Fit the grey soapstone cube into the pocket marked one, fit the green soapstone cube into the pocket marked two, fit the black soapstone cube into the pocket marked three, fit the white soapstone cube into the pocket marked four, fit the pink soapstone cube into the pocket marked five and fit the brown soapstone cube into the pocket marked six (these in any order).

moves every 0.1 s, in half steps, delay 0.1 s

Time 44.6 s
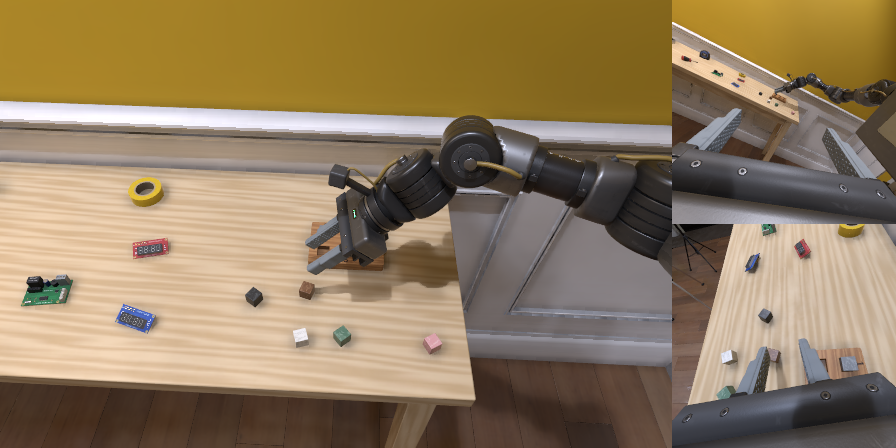C550 R488650357429570492489500599040e595601342 L493600166499507600597478503110e538625064

R485506389501482502500
R488518411499484503500
R491530440498486501500
R495524470
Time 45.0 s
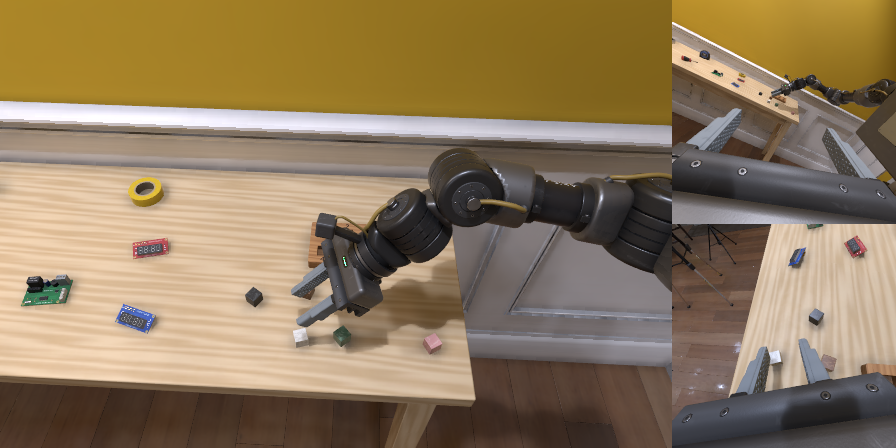C550 R485652335430570484477499597040e595605340 L493600166499507600597478503110e538625064

R499508490
R501500497
hold
hold
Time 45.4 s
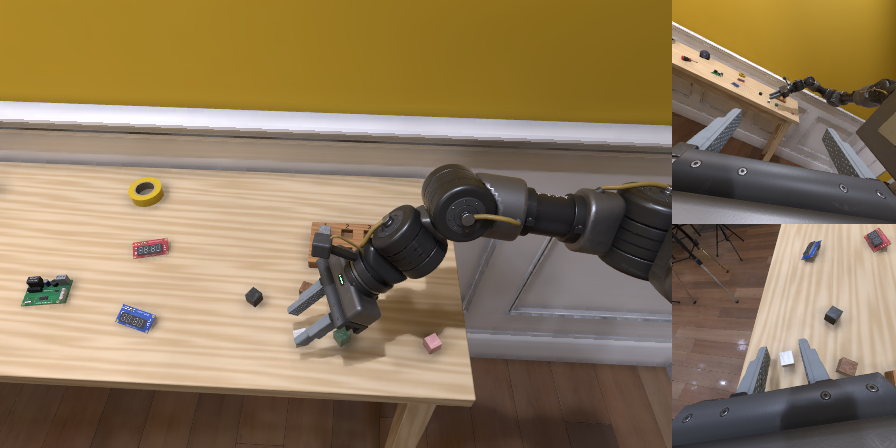C550 R484655331431570481473500596040e594607340 L493600166499507600597478503110e538625064

R498516501
R497530499
R499534498
R499526498
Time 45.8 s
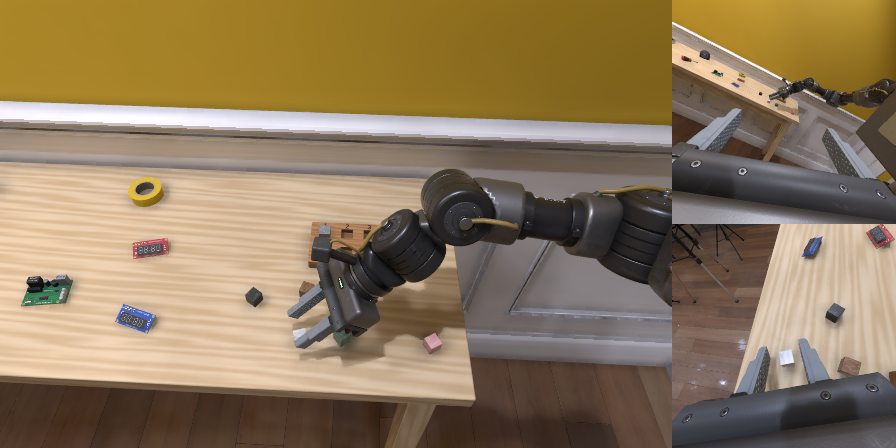C550 R484658331431570481473500596040e593609339 L493600166499507600597478503110e539625064

R500516500
R500506500
hold
R500500500500500500460
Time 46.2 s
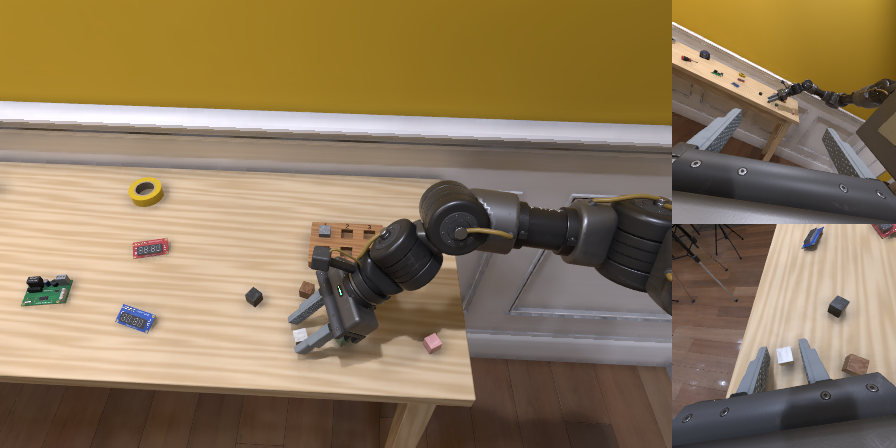C550 R484662331431569481473500596040e593611338 L493600166499507600597478503110e539625064

hold
hold
hold
hold
hold
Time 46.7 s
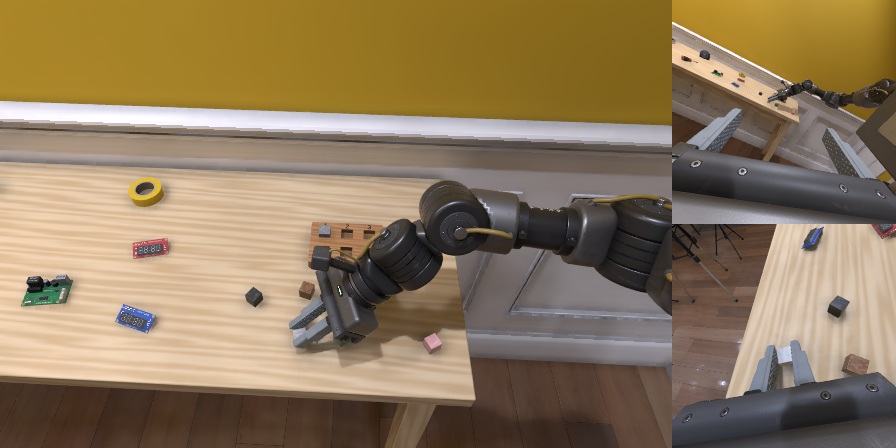C550 R484662331431569481473500596019e593611338 L493600166499507600597478503110e539625064

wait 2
R500470500500502500500e501492504
R502442506500506500500e504478511
R507432535500512500500e510464518
R512442570500518500500e514462517
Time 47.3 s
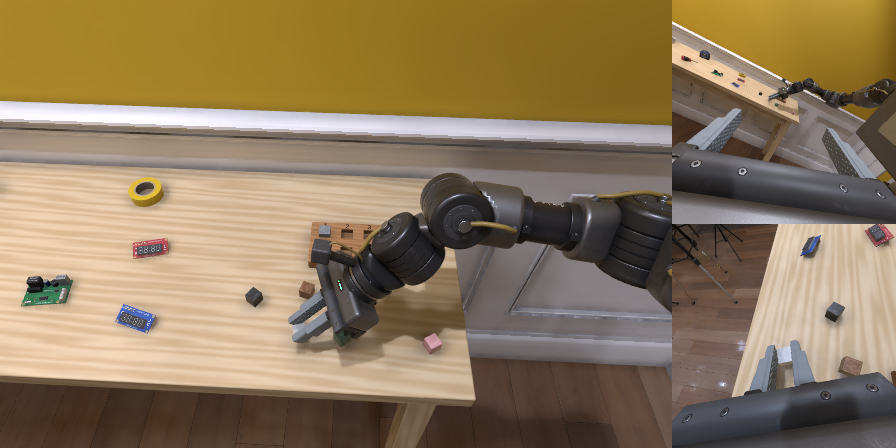C550 R484656332430569482475500597019e594609339 L493600167499507600597478503110e538625064

R518464599500520500500e514468512
R521486617500522500500
R523500623500524500500
R520504620500524500500
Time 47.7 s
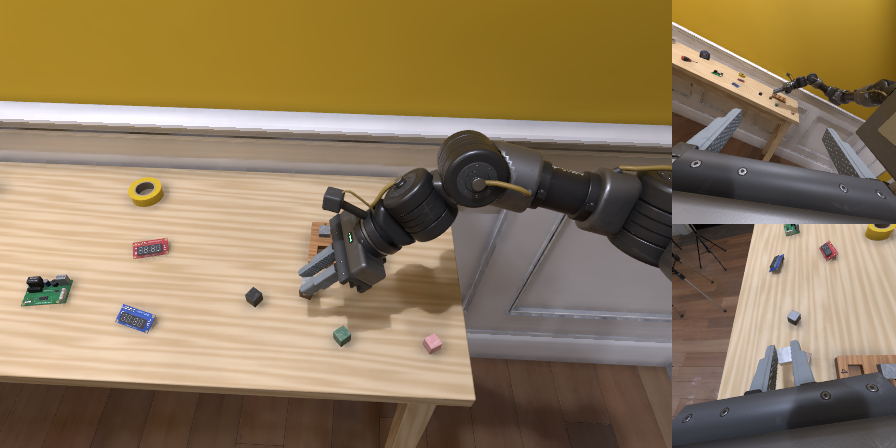C550 R487648349429569491488500599019e597602341 L493600166499507600597478503110e539625064

R517518598502520499500
R513530573502516499500
R507538542502512499500
R503534516
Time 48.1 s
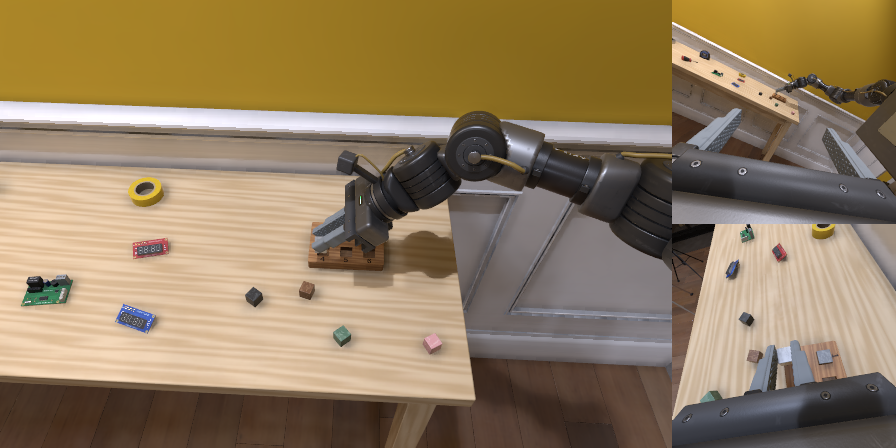C550 R491651369428569501502500600019e596600342 L493600166499507600597478503110e539625064

R500520500
hold
R500500500
hold
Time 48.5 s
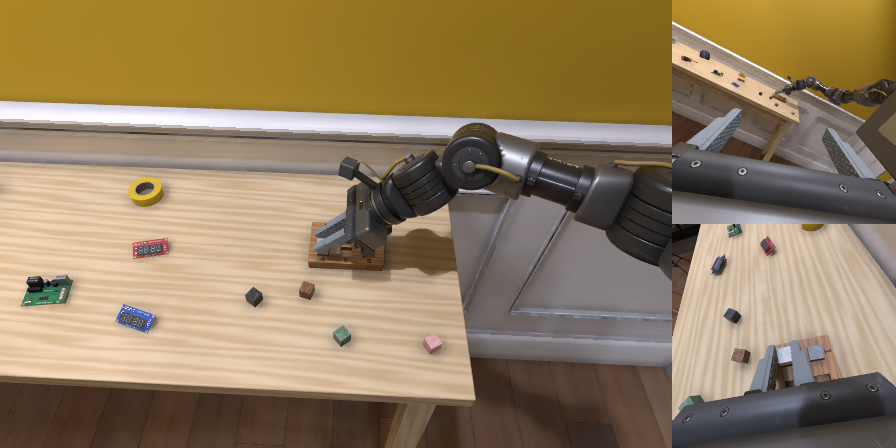C550 R491656372428569503505500600019e596603341 L493600166499507600597478503110e539625064

hold
R503502501
R503504501
R501506502
R500508500
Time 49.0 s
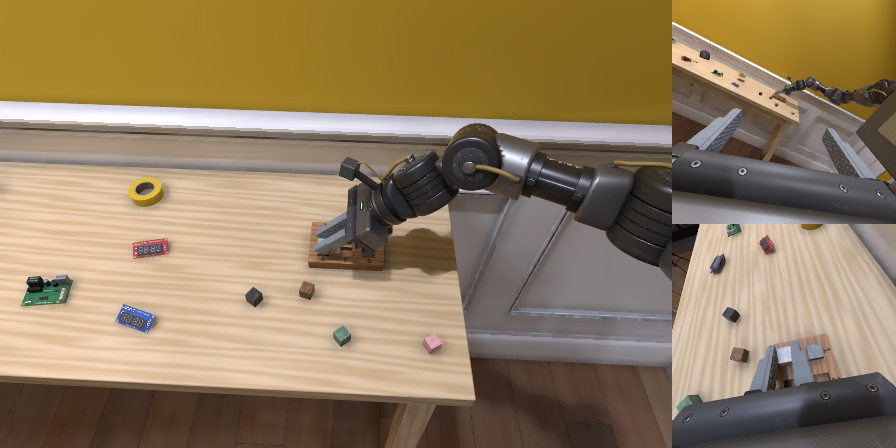C550 R491657372428570503504500600019e596603341 L493600166499507600597478503110e539625064

R500510500
R499510498
R499510498
R500510500
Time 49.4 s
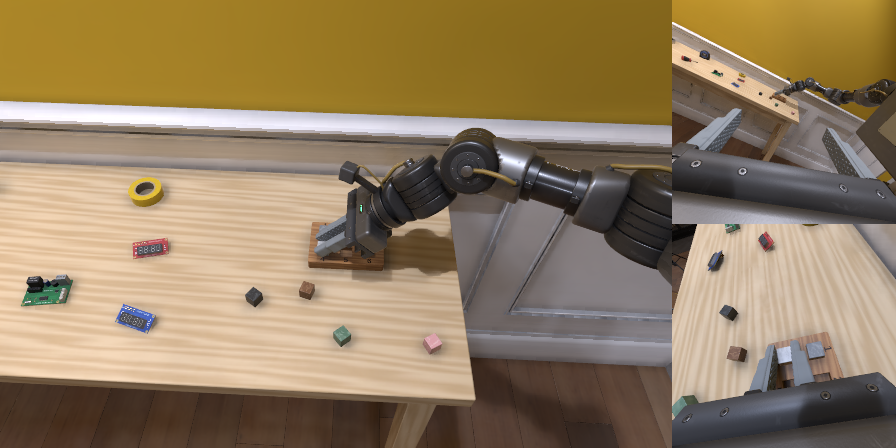C550 R491659372428570503504500600019e596603341 L493600166499507600597478503110e539625064

hold
hold
hold
R500502500500500500510
hold
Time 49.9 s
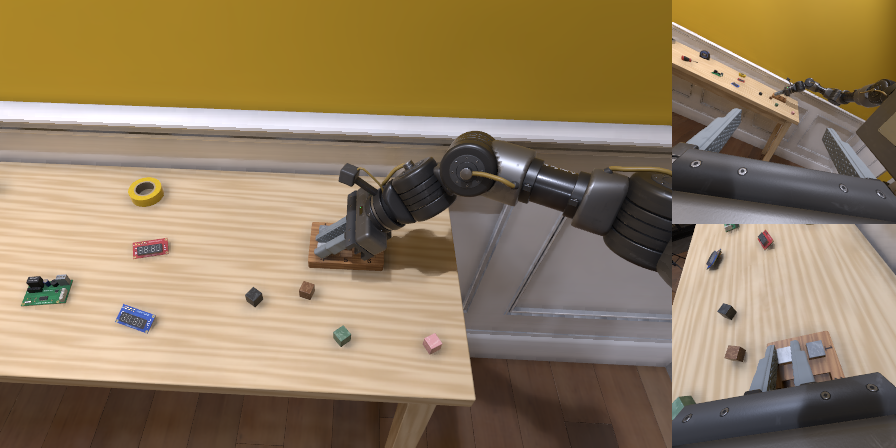C550 R491660372428569503504500600019e596604341 L493600166499507600597478503110e539625064

hold
hold
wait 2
R501476497500496500511e501492504
R503454491500490500500e503478510
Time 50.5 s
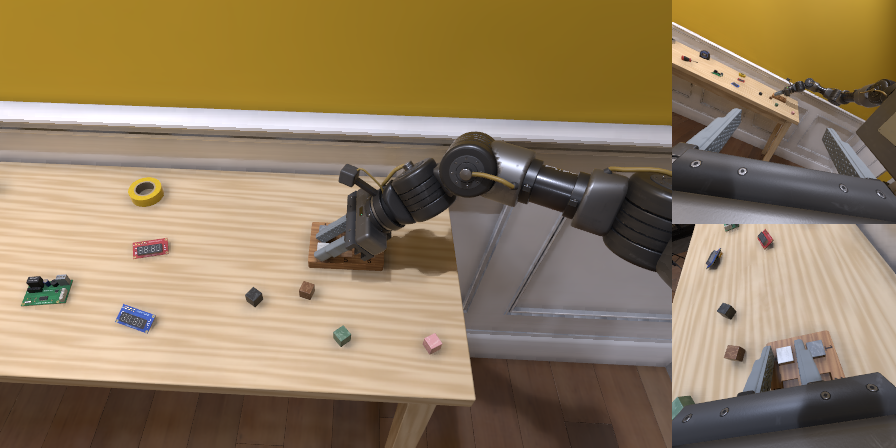C550 R491660372428569503504500600029e596604341 L493600166499507600597478503110e539625064

R506448467500478500500e508470512
R512462439500466500500e510472511
R516478421500462500500e515484506
R518492414499460498500e511490503
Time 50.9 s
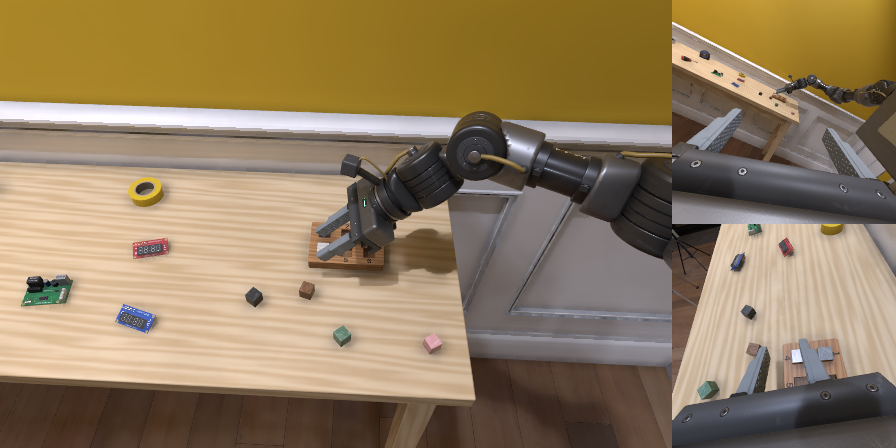C550 R492651366428569493491500600040e597600343 L493600166499507600597478503110e538625064

R519500410499460498500
R521500409500460500500
R521502409500460500500
R522506413500460500500
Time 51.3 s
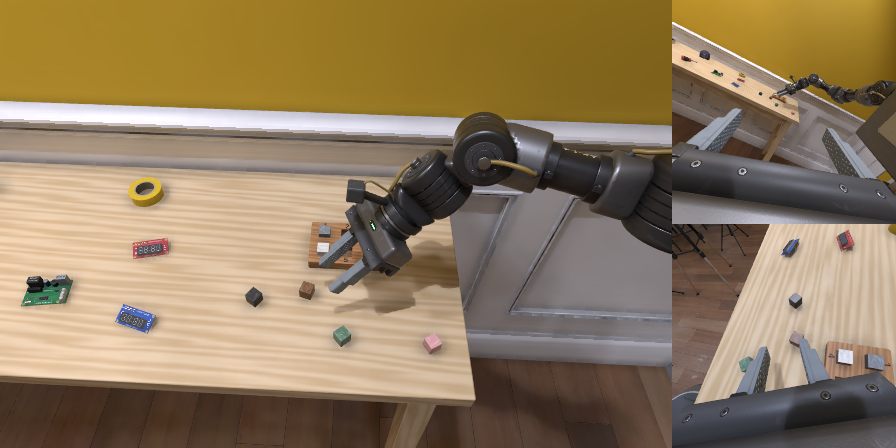C550 R496650348433570475464499593040e600598343 L493600166499507600597478503110e538625064

R518518425499462498500
R513530443499468498500
R507522470498480501500
hold
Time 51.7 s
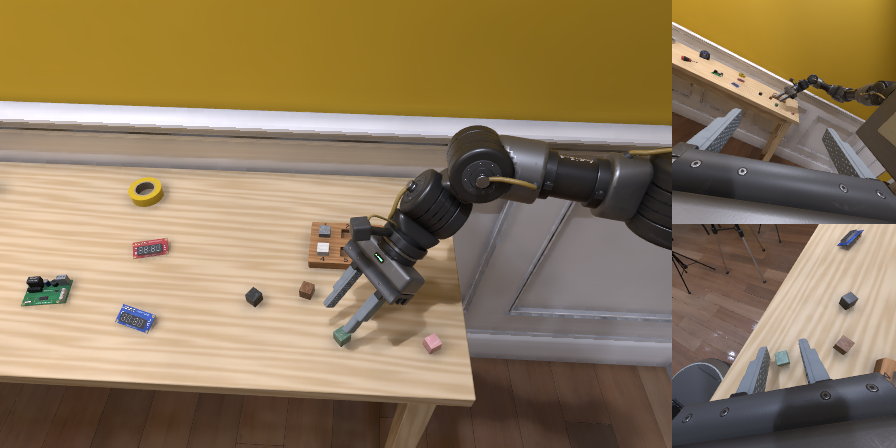C550 R500654333442571459442500581040e599597343 L493600166499507600597478503110e538625064

R502500499500498500500
R502500499
hold
R499508498
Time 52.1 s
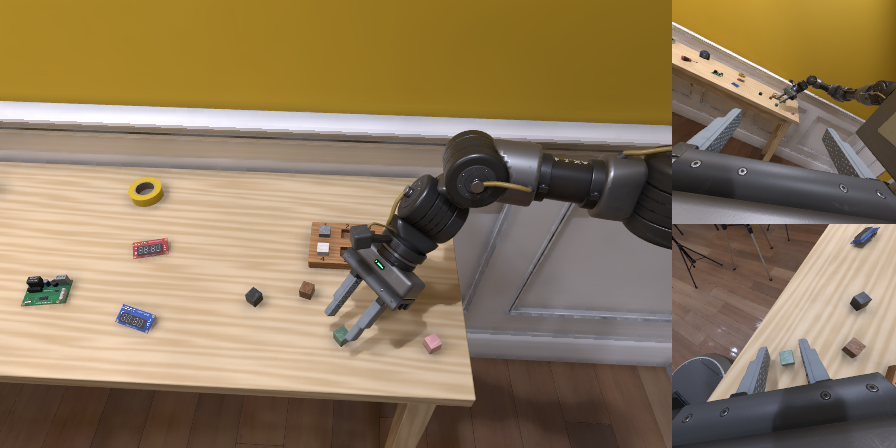C550 R500655332444570457439500579040e598596344 L493600166499507600597478503110e538625064

R499522496
R499532496
R499532498
R500522500
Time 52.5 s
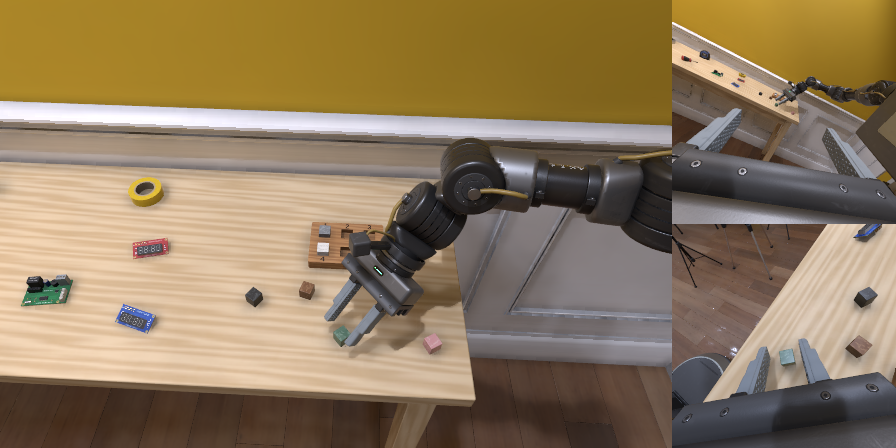C550 R500659331444570457439500579040e598598343 L493600166499507600597478503110e538625064

hold
hold
hold
R499500498500500500460
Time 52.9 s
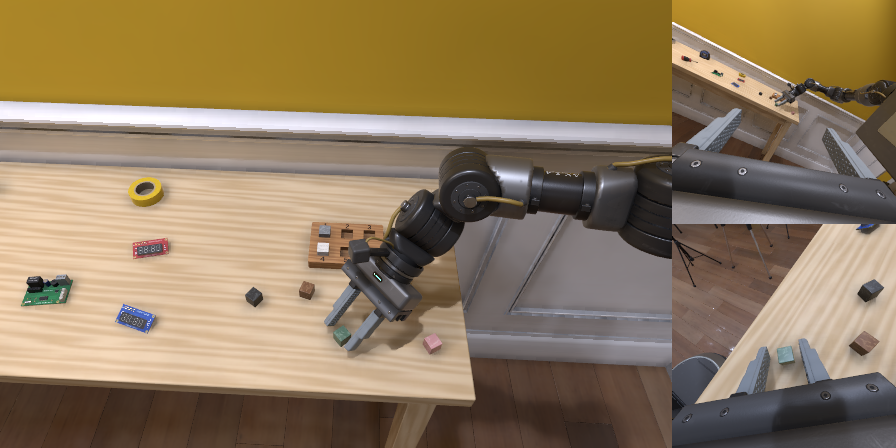C550 R500661331444570457439500579040e597599343 L493600166499507600597478503110e538625064

hold
R500500500
hold
hold
hold
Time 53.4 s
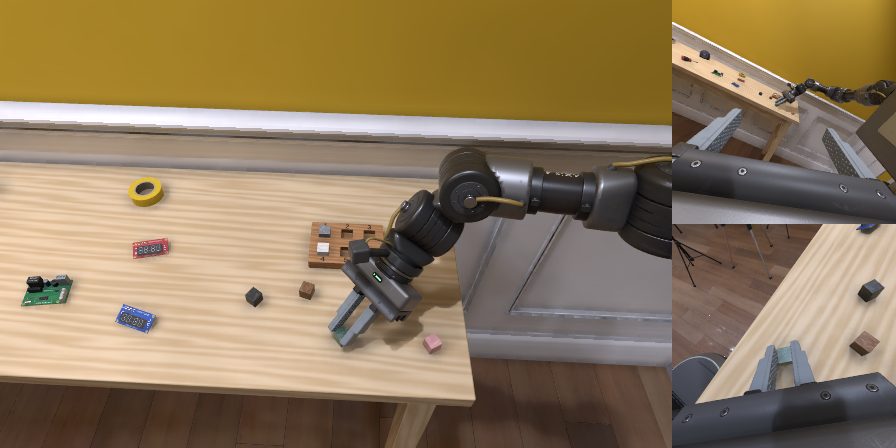C550 R500662331444570457439500579019e597599343 L493600166499507600597478503110e538625064

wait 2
R500472500500504500500
R498444507500510500500e517492501
R500432532500522500500
R501438563500532500500
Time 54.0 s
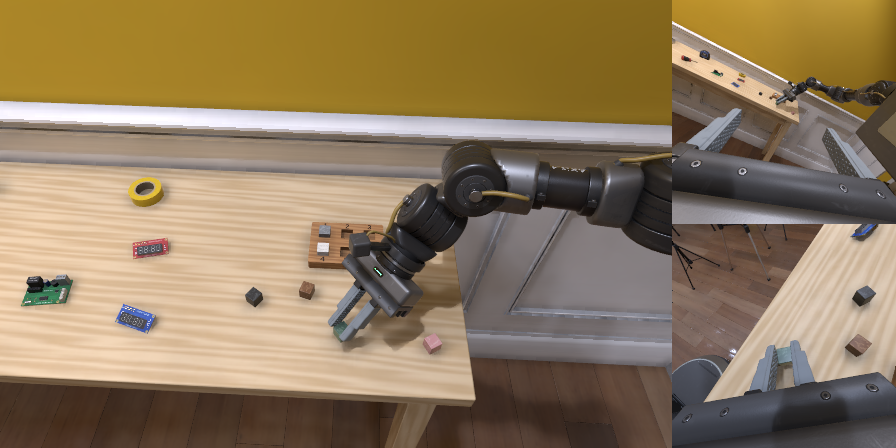C550 R500656332442570459441500581019e599598343 L493600167499507600597478503110e538625064

R502462592500538500500
R502484611500540500500
R503500619500542500500
R503500621500542500500
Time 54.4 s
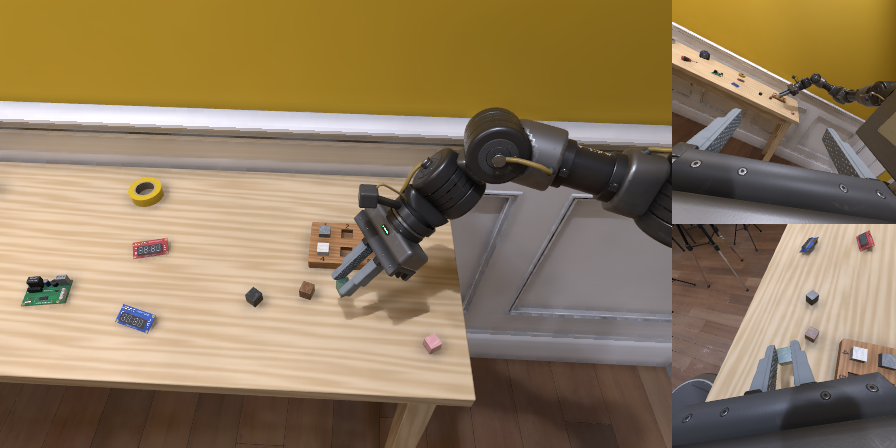C550 R500648348434570473463500593019e603598343 L493600166499507600597478503110e538625064

R505500620500540500500
R507504618502540499500
R504520597502536499500
R502536571502530499500
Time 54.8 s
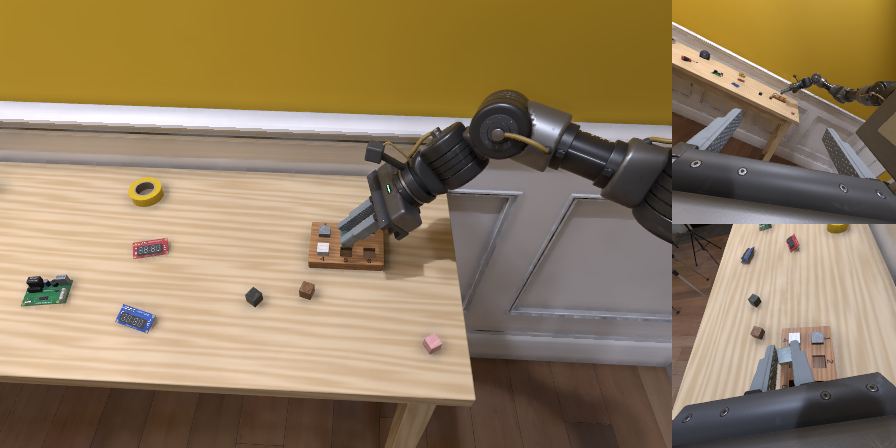C550 R501648372429570492489501599019e602596343 L493600166499507600597478503110e538625064

R502540537502520499500
R501534515
R501520502
hold
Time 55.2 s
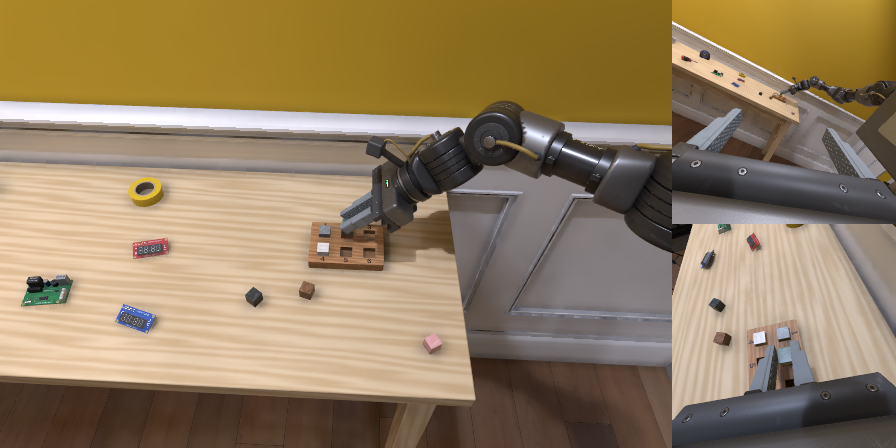C550 R502655381429570503504500600019e601599343 L493600167499507600597478503110e538625064

hold
hold
R500502500
R500506500
R500508500
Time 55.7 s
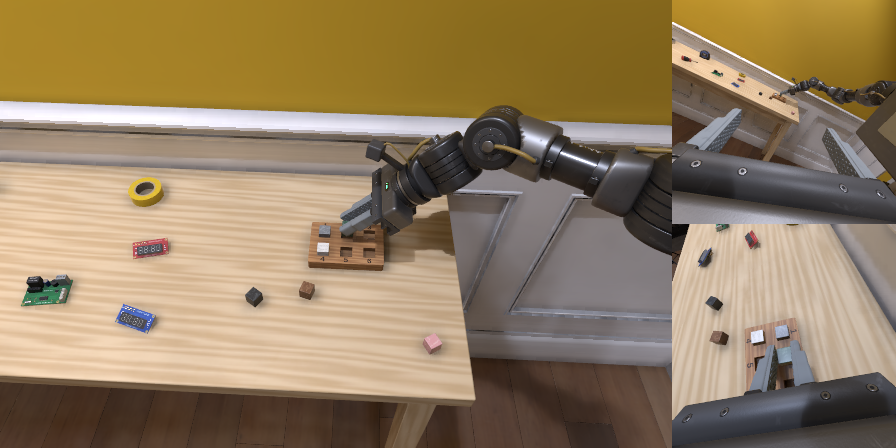C550 R502656381429570503504500600019e600599342 L493600166499507600597478503110e538625064

R499508498
R499508498
R500510500
R500510500
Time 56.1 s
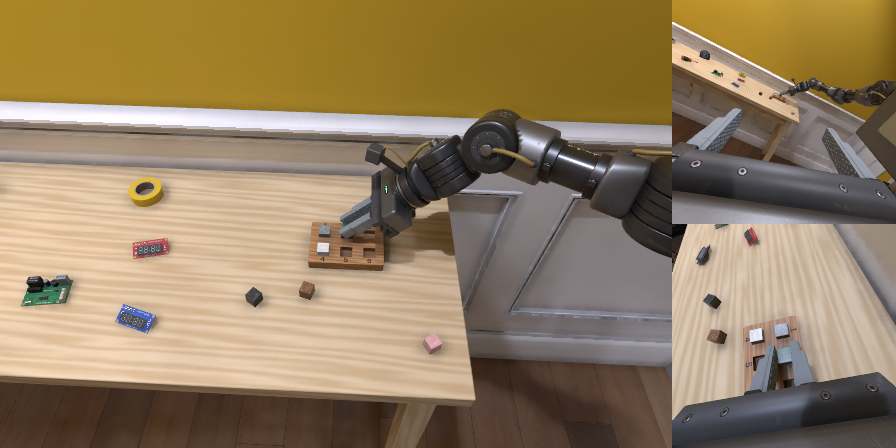C550 R502658381429570503504500600019e600600342 L493600166499507600597478503110e538625064

R500510500
hold
hold
hold
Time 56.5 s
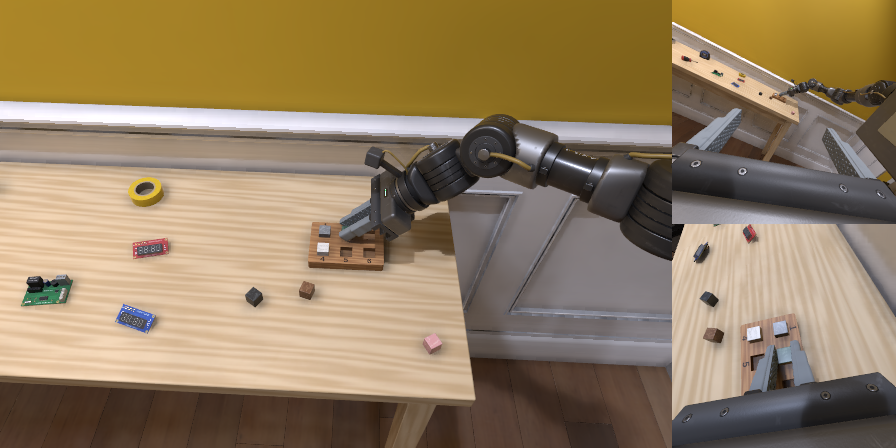C550 R502660381429570503504500600019e600601342 L493600166499507600597478503110e538625064

R500502500500500500510
hold
hold
R500500500
hold
